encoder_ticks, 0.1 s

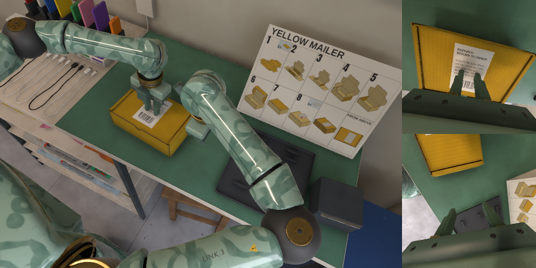R joints 114 48 -87 113 121 -110 11, 535 -204 155, 26 0 -97, 97 -1 26, 60. L joints 111 7 -99 74 135 -105 98, 551 1 85, -6 1 -100, -1 -100 -1, 24. Torso joints 205. Base. Camera 171 -353 747, 49 23 -84, 51 -85 7
3341,2589,1054,3332,3427,798,2174,60,3316,2125,927,2888,3580,856,3168,24,205,0,0,2048

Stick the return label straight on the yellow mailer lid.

3344,2588,1051,3336,3425,795,2181,60,3333,2131,926,2910,3600,847,3185,24,205,0,0,2048
